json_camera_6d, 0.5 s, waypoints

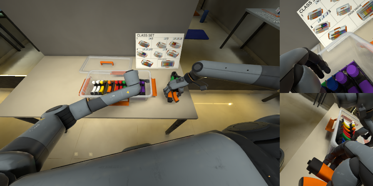R 208 15 621, -1 66 75, -100 -8 5, 51, tips 16 9 124, 26 77 125, 6 76 124, -14 42 57. L -34 -90 717, -2 44 90, 2 90 -44, 44, tips 16 -17 123, 26 -77 125, 6 -77 125, -13 -41 62. Base. Camera 660, 0 -56 -83
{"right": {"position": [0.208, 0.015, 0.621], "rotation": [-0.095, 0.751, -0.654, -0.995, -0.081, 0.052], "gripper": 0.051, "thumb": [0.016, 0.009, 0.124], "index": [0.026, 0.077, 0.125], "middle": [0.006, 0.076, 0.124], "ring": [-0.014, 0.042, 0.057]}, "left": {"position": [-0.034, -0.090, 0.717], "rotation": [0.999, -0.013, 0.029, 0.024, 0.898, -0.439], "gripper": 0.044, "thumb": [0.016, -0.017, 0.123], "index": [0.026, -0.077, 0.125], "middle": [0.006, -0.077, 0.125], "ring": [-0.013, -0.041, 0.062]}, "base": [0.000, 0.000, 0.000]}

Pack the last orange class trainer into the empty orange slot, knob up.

{"right": {"position": [0.171, -0.027, 0.592], "rotation": [-0.366, 0.626, -0.688, -0.930, -0.210, 0.303], "gripper": 0.037, "thumb": [0.020, 0.044, 0.118], "index": [0.025, 0.061, 0.122], "middle": [0.006, 0.059, 0.119], "ring": [-0.013, 0.042, 0.057]}, "left": {"position": [-0.015, -0.107, 0.638], "rotation": [0.955, 0.295, -0.021, -0.286, 0.902, -0.323], "gripper": 0.045, "thumb": [0.016, -0.015, 0.123], "index": [0.026, -0.077, 0.124], "middle": [0.006, -0.077, 0.124], "ring": [-0.013, -0.040, 0.066]}, "base": [0.000, 0.000, 0.000]}
